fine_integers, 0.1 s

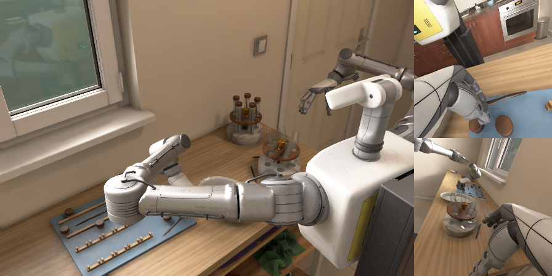R 559 -366 1025, -24 28 -93, 35 92 18, 104, tips 9 -10 133, 25 112 135, 6 113 135, -11 113 131. L 439 342 877, -10 19 -98, 88 47 0, 0, tips 18 -41 122, 19 -59 124, 7 -48 69, -11 -46 62. Base. Camera -424 741 1799, 73 -42 -54, -51 -86 -1
55937,-36642,102519,-4653,-27888,-3427,10370,875,-1002,13306,2487,11232,13489,649,11271,13532,-1134,11315,13132,43861,34203,87688,-15161,-25359,-1616,0,1811,-4117,12230,1945,-5916,12360,741,-4800,6920,-1057,-4590,6209,0,0,0

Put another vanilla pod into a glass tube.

55933,-36654,102512,-4655,-27890,-3424,10370,877,-993,13308,2491,11221,13493,655,11266,13535,-1140,11305,13136,43862,34127,89128,-15310,-25323,-1527,32,1812,-4608,12094,2021,-5448,12140,741,-4803,6905,-1056,-4603,6211,-10,-5,-2
